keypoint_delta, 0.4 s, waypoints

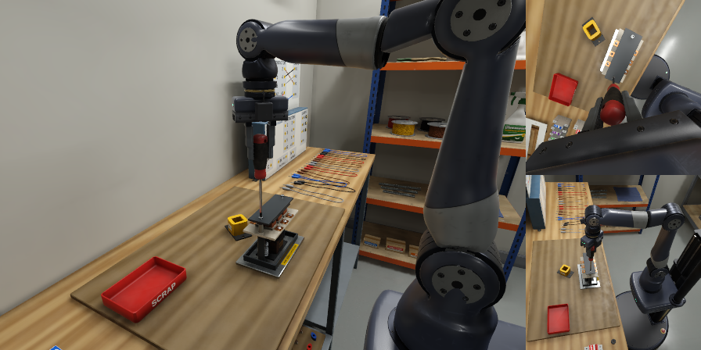R -8 172 587, -1 100 0, 97 0 24, 33. Base. Camera 489, 0 36 93, 100 1 0

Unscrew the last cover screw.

R500497501532501507469500492 B500500500
